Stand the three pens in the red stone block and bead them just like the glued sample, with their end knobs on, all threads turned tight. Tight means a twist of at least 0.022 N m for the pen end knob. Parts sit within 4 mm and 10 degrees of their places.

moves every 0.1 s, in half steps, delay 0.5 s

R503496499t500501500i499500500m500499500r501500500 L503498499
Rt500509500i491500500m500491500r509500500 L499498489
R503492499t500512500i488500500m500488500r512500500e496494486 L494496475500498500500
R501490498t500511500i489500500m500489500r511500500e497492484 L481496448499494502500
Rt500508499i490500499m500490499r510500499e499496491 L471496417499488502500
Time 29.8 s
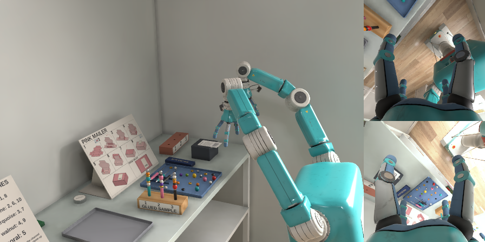C518 R567645728499600500458500409126t500427623i572500623m500572623r428500623e628628711 L543645640500600500541500591126t500573623i573500623m500427623r427500623e561627579

Rt500506500i490500500m500490500r510500500 L461496388502486501500
Rt500505500i489500500m500489500r511500500 L453498369501484498500
Rt500505500i488500500m500488500r512500500 L448498357500482500500e482508376
Rt500507500i489500500m500489500r511500500 L448498357500482500500e492514384
Rt500508500i489500500m500489500r511500500 L453498367500484500500e503512400
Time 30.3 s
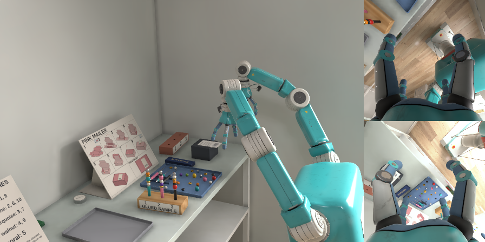C518 R567644727499600500458500409107t500440623i560500624m500560624r440500624e627627709 L540645632500600499538501592126t500573623i573500623m500427623r427500623e559626573

Rt500508500i488500500m500488500r512500500 L458498383500486500500e516506421
Rt500508500i488500500m500488500r512500500 L469498414500490500500e516504444
Rt500508500i488500500m500488500r512500500 L483500455
Rt500512500i487500500m500487500r513500500 L494500485497498501500
Rt500512500i487500500m500487500r513500500
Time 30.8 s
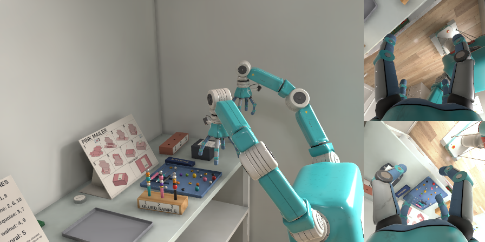C518 R567644727500600500458500409082t500449623i544500623m500544623r456500623e627627709 L526645596500600501523499597126t500573623i573500623m500427623r427500623e554626541

Rt500512500i494500500m500494500r506500500
Rt500513499i494500499m500494499r506500499
Rt500512500
R502496501t500506497i487500495m500487495r513500495
Rt500502500i498500500m500498500r502500500
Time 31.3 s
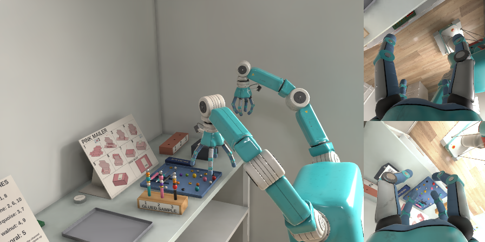C518 R567644727500600500458500409051t500463623i527500624m500527624r473500624e627627709 L520646581500600500517500599126t500573623i573500623m500427623r427500623e556628528

Rt500505498i494500497m500494497r506500497 L503496499502500501500
Rt500513495i486500492m500486492r514500492
Rt500499501i501500501m500501501r499500501
Rt500503499i494500498m500494498r506500498
Rt500494503i510500505m500510505r490500505
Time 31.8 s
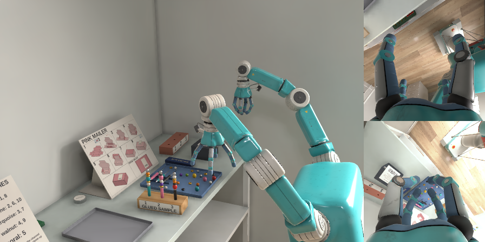C518 R567644728499600500458500409023t500479622i516500621m500516621r484500621e627627709 L520646581500600500517500599126t500573623i573500623m500427623r427500623e556628528

R503496499t500498502
R503490499t500497502 L504490499
R505482497e503486497 L505480497e506484502
R505474497e506474496 L505472497e508472501
R505464497501500503500e504466493 L505464497e506466500
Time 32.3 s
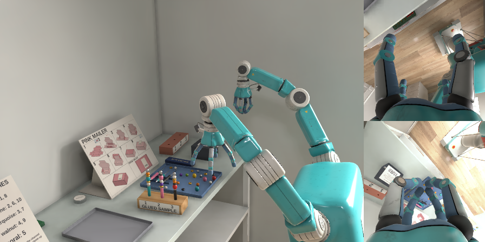C518 R567644728500600500458500409013t500484621i510500619m500510620r490500619e627627709 L520646581499600501517500599126t500573623i573500623m500427623r427500623e556628528

R503458499e497464491 L503460499e503464503
R500452500e492462487 L502452501e504460506
R503448499e487460481 L503448499e506456506
R503450499e488458479 L503450499e508456507
R503454499e494460487 L503456499e505458504
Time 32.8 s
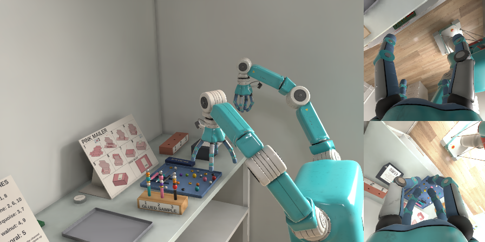C518 R568640727499600500458500409024t500481623i518500623m500518623r482500623e627624708 L521641581499600501517499599126t500573623i573500623m500427623r427500623e557625528

R502458501e500460494 L502458501e502460501
R502456501e501460496 L502454501e506456502
R503452499e501458496 L501452498e505456504
R506450496e506456496 L501452498e504456501
R510444495501500503500e510452495 L500454500e502458501
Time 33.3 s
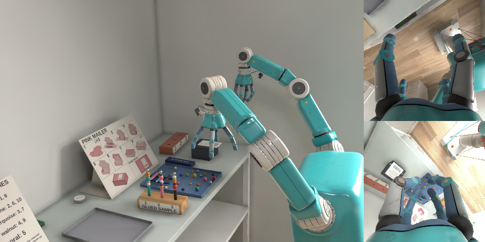C518 R568627727499600500458500409024t500481623i518500623m500518623r482500623e625613704 L521629580499600501517499599126t500573623i573500623m500427623r427500623e559614530

R515438494e515450494 L502454501e503456503
R515436494501500504500e517450493 L503452499e506456502
R515436494501500503500e515450494 L503452499e504456501
R515438494501500503500e515450494 L500452500e503456503
R513440494501500503500e515450494 L500454500e503456503
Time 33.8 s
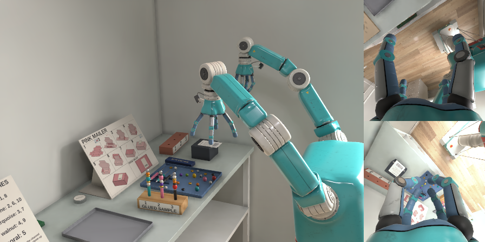C518 R568615727498600501458500409024t500481623i518500623m500518623r482500623e625602703 L521617581500600501517499599126t500573623i573500623m500427623r427500623e560602531

R513440494501500503500e513450494 L501454498e504456501
R513442494501500503500e512452496 L503454499e502458501
R512444496e512454496 L500456500e501458503
R510442495501500503500e510452495 L500454500e503456503
R509442497e510452495 L502452501e503454503
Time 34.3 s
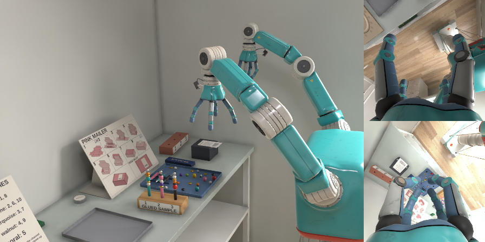C518 R572599725495600502458500409024t500481623i518500623m500518623r482500623e629588701 L521604581500600501517499599126t500573623i573500623m500427623r427500623e561589531

R510444495e509452497 L502452501e501456503
R510444495499500502500e509452497 L501452498e501458503
R509442497e509452497 L501452498e501456503
R509444497501500503500e508452496 L502454501e501456503
R508448496e508456496 L502456501e499460502
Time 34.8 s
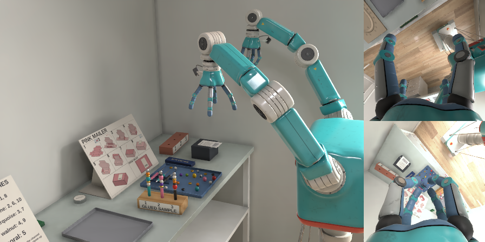C518 R574583724492600503458500409024t500481623i518500623m500518623r482500623e632575699 L521593581500600501517500599126t500573623i573500623m500427623r427500623e561577532

R505458497e508456501 L500464500e499462497
R503468499e513458504 L501472498e500464494
R504478499e511472504 L501480498e499476496
R504486499e504488499
R503494499e501500498
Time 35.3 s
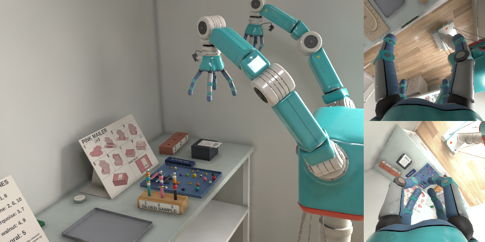C518 R577569723490599504458499409024t500481623i518500623m500518623r482500623e634561698 L521580581500600501517499599126t500573623i573500623m500427623r427500623e562565533

hold
hold
hold
hold
B505500506
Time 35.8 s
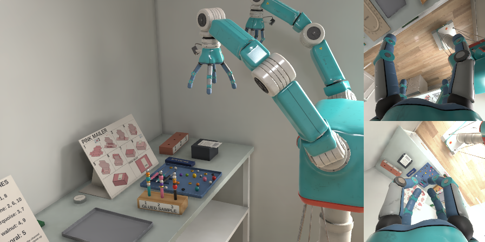C518 R577563723490599504458499409024t500481623i518500623m500518623r482500623e636553699 L521576581499600501517499599126t500573623i573500623m500427623r427500623e561557531

B518500518
R494498500 B532501536
B544502550
B553502559
L503496499 B557503564
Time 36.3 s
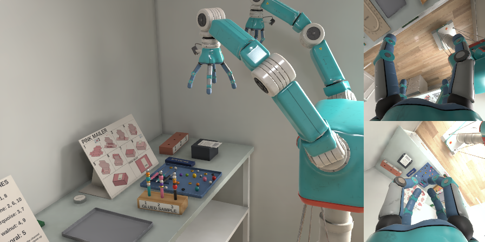C518 R577563723490599504458500409024t500481623i518500623m500518623r482500623e636553698 L521576581499600501517499599126t500573623i573500623m500427623r427500623e561557531

R500498500 L503496499 B555505560
B549506548
B539507528
R508494501 L504496501 B525508506
R515492505 L509494505
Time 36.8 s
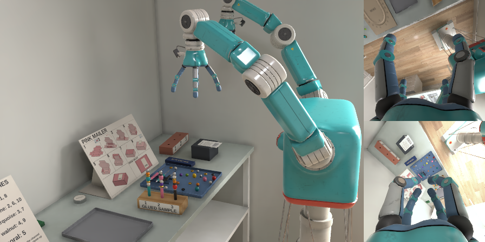C518 R539563719490599502473500404024t500481623i518500623m500518623r482500623e606553704 L506575570499600501501499600126t500573623i573500623m500427623r427500623e554558529

hold
hold
hold
hold
hold
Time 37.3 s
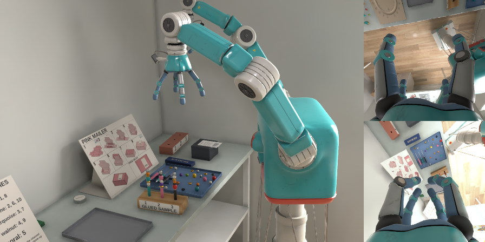C518 R500564709491600501490500401024t500481623i518500623m500518623r482500623e565553705 L493576557500600501484499599126t500573623i573500623m500427623r427500623e550558523

hold
hold
hold
hold
R498514499493498496500 B500500499
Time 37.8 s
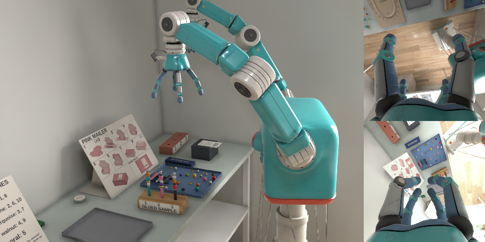C518 R505564712490600501487500401024t500481623i518500623m500518623r482500623e569553706 L492576560500600501487499599126t500573623i573500623m500427623r427500623e547557525

R495534496487496494500
R488568492489494496500e511514556
R475600492493490502500e519524584 L499498502
R468618489494488504500e510540592
R470624484496488507500e497546579
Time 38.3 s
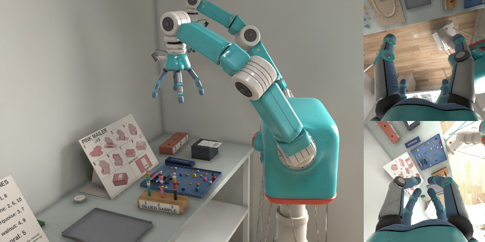C518 R505564711490600500488499401024t500481623i518500623m500518623r482500623e569553706 L493576559499600500487499599126t500573623i573500623m500427623r427500623e547557524

R473626480496486507500
R472626482494486504500
R470628484494486504500
R467630485494486506500
R469628486494486506500
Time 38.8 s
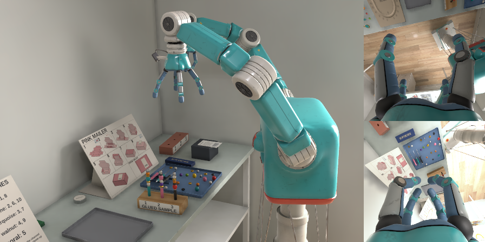C518 R499588709491599492496491400024t500481623i518500623m500518623r482500623e571559722 L493576560499600500487500599126t500573623i573500623m500427623r427500623e547558525

R470626484494486504500e461538508
R468626481494486504500e455540502
R466628481494488504500e449548500
R468628483492488504500e448556500
R469628486492486504500
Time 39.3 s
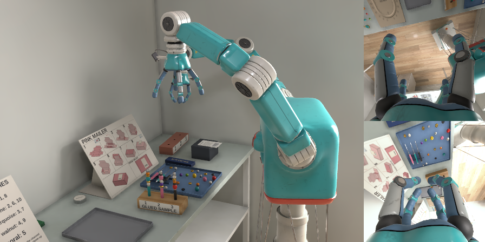C518 R489623704488598486509487401024t500481623i518500623m500518623r482500623e566569733 L493576560499600500487499599126t500573623i573500623m500427623r427500623e547558525

R469626486494486506500
R470626484494488506500
R470620484494488504500
R473608487495488503500
R480578489495492503500
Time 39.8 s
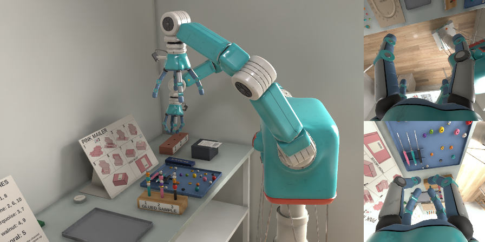C518 R480659700487597478522481404024t500481623i518500623m500518623r482500623e554582734 L493576560499600501487499599126t500573623i573500623m500427623r427500623e547558525

R489546494497496503500
R497518497
R501502498 L505496497
hold
hold
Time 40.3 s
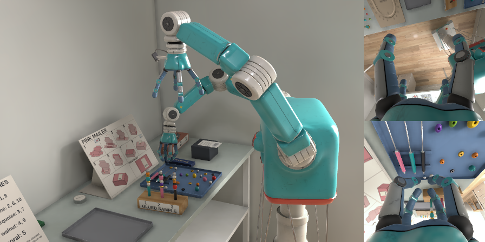C518 R472691696487595472533477408024t500481623i518500623m500518623r482500623e540603732 L493576560499600501487499599126t500573623i573500623m500427623r427500623e547558525

hold
hold
hold
hold
hold
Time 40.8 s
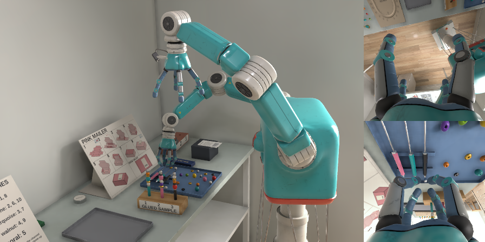C518 R471696695486595471535477409024t500481623i518500623m500518623r482500623e538609731 L493575559499600501487499599126t500573623i573500623m500427623r427500623e547558525

R502494501
hold
hold
R503496499
hold
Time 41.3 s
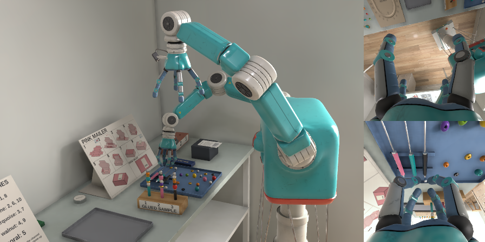C518 R471696695486595471534477409024t500481623i518500623m500518623r482500623e538609731 L493575559499600500487499599126t500573623i573500623m500427623r427500623e547558525

R503500499
R503510499
R501524496
R501542496500498500500
R502556494
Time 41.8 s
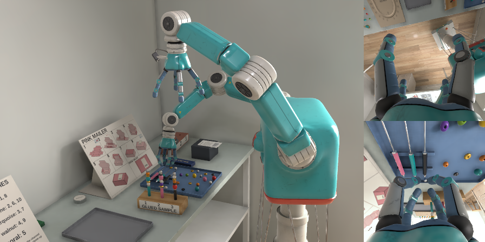C518 R471695695486595471534477409024t500481623i518500623m500518623r482500623e538608731 L493575559499600500487499599126t500573623i573500623m500427623r427500623e547558525

R502552494
R501540496
R501528498
R503522499t500504500i497500500m500497500r503500500
R502510501t500505500i496500500m500496500r504500500
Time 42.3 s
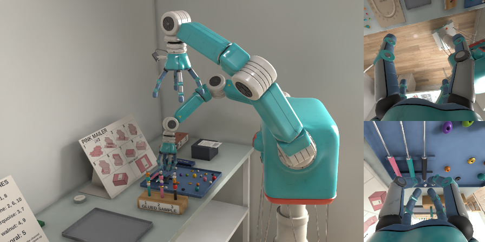C518 R471702694486595470535477409024t500481623i518500623m500518623r482500623e537612730 L493575559499600500487499599126t500573623i573500623m500427623r427500623e547558525

Rm500496500
Rt500499500i501500500m500495500r504500500
Rm500495500r504500500
Rm500497500r504500500
Rt500504498i495500498m500497498r503500498
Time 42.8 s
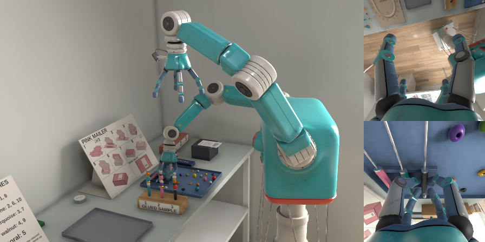C518 R471712694486595470535477409021t500483623i517500623m500517623r483500623e534620729 L493575560499600500487499599126t500573623i573500623m500427623r427500623e547558525

Rt500508497i489500496m500491495r508500495
Rt500512495i484500493m500486492r513500492
Rm500485492r515500492
Rm500485492
Rt500508496i488500494m500486492
Rr513501493
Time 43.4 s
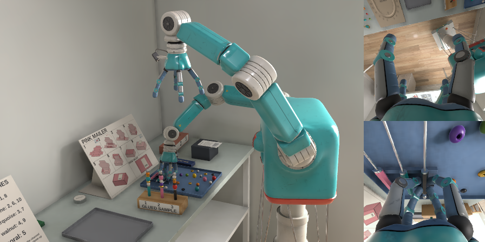C518 R471712694486595470535477409016t500484623i517500623m500514623r487500623e534620729 L493575559499600500487499599126t500573623i573500623m500427623r427500623e547558525

Ri488501494m499486492r513501493
hold
R503496499
R503484499i488501494m499486492r513501493
R500466500i488501494m498486492r513501493
R501438504i489502494m498486492r513502493
R503418511503498499500i489502494m498486492r513502493
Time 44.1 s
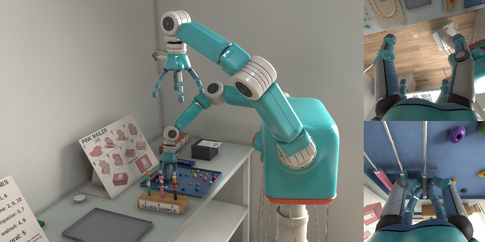C518 R471712694486595470535477409013t500487622i514500622m500513623r487500623e534620729 L493575559499600500487499599126t500573623i573500623m500427623r427500623e547558525

R504418539509492497500i489502494m498486492r513502493
R506428571517484493500i489502494m498486492r513502492
R508442604524478491500i489502494m498486492r513502492
R510454623528472490500i489502494m497486492r513502492
R511470632535466490500i489503495m497486492r513503493e507488504
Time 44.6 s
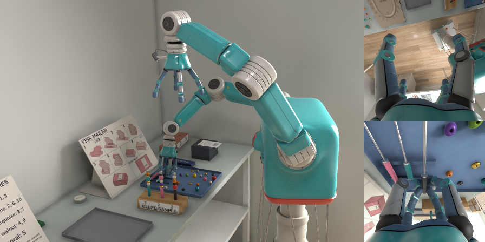C518 R471703695486595471535477409013t500487622i514500622m500513623r487500623e536615730 L493575559499600500487499599126t500573623i573500623m500427623r427500623e547558525

R513484633541462490500t499507497i489503495m497486492r513503493
R513490633546462494500t499507497i489503495m497486492r513503493
R513492635545460498500t499507497i489503495m497486492r513503493e517502520
R514490635546460502500t499507496i490503494m497486492r513503493e527510538
R516492636545460504500t499507496i490503495m497486492r513503493e535506541
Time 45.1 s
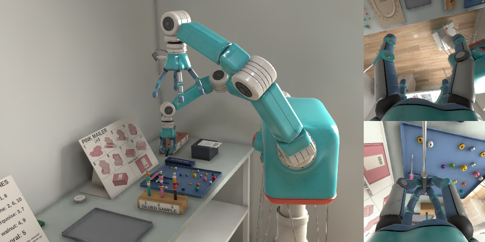C518 R473688720497599489551492414013t500487622i514500622m500513623r487500622e541606734 L493575560499600500487499599126t500573623i573500623m500427623r427500623e547558525

R515492633544460508500t499507496i490503495m497486492r513503493e543504543
R515494633544460512500t499506497i490503495m497486492r513503493e548514552
R515496633543460516500t499506497i490503495m496486492r513503493e556518554
R516498636541460518500t499506497i490504495m496486492r513503493e556518548
R516498636538464519500t499506497i490504495m496486492r513504493e557528544
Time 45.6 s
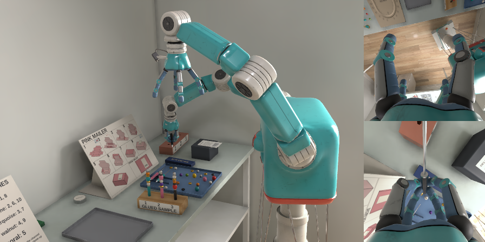C518 R477686757496595530578521441013t500487622i513500622m500513623r487500622e544605738 L493575560499600500487499599126t500573623i573500623m500427623r427500623e547557524

R514498635532468519500t499506497i491504495m496486492r513504493e546532534
R514498631524474516500t499506497i491504496m496486492r513504493
R514498618517482512500t499506497i491504496m496486492r513504493
R509498587511488510500t499506497i491504496m496486492r513504493
R503496554506494506500t499506497i491504496m496486492r513504493
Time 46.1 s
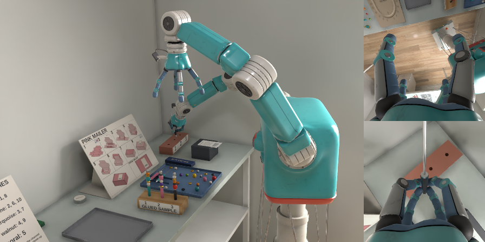C518 R480685795469575558587546486013t500487622i513500622m500513623r487500622e558609751 L493575560499600500487499599126t500573623i573500623m500427623r427500623e547557524

R503494524503498503500t499506497i491504496m496486492r513504493
R502494507t499506497i491504496m496486492r513504493
Rt499506497i491504496m495486492r513504493
Rt499505497i491505496m495486492r513504493
Rt499505497i491505496m495486492r513505493
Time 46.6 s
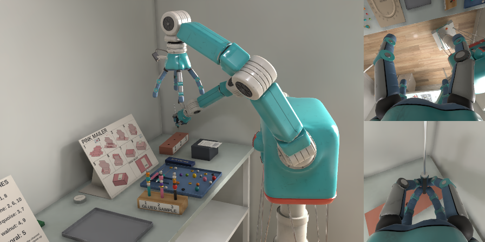C518 R483685825450560563582557511013t500487622i514500622m500513623r487500622e564619757 L493575560499600500487499599126t500573623i573500623m500427623r427500623e547557524

Rt499505497i492505496m495486492r513505493
Rt499505498i492505496m495486492r513505493
Rt499505498i492505496m495486492r513505493
Rt499505498i492505496m495486492r513505493
Rt499505497i492505496m495486492r513505493
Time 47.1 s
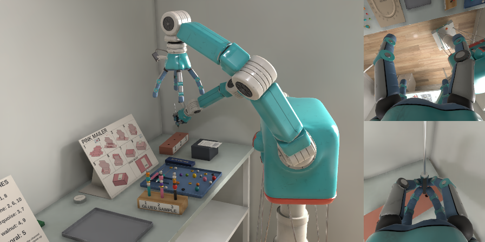C518 R483684827450559563581557512013t500487622i514500622m500513623r487500622e564620756 L493575560499600500487499599126t500573623i573500623m500427623r427500623e547557524

R502500501t499505497i492505496m495486492r513505493
R503514503t499505498i492505496m495486492r513505493
R504528506t499505498i492505496m495486492r513505493
R506538508t499505498i492505496m495486492r513505493
R508540509t499505497i492505496m495486492r513505493
